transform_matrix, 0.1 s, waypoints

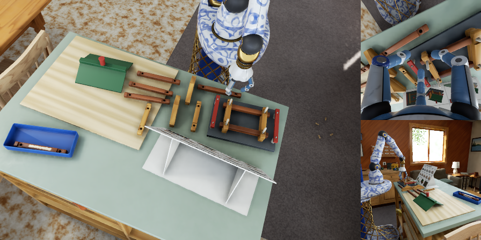R 390 13 112, -2 2 -100, 94 34 -2, 50, tips 0 -33 147, 29 17 147, -29 17 147. Base. Camera 1100 -248 1022, -51 4 -86, -4 100 7
matrix: -0.344 0.939 -0.024 0.390 0.939 0.344 0.018 0.013 0.025 -0.016 -1.000 0.112; gripper: 0.050; thumb: 0.000 -0.033 0.147; index: 0.029 0.017 0.147; middle: -0.029 0.017 0.147
base: 0.000 0.000 0.000

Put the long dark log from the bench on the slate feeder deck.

matrix: -0.186 0.982 -0.029 0.371 0.982 0.186 0.017 -0.006 0.023 -0.025 -0.999 0.100
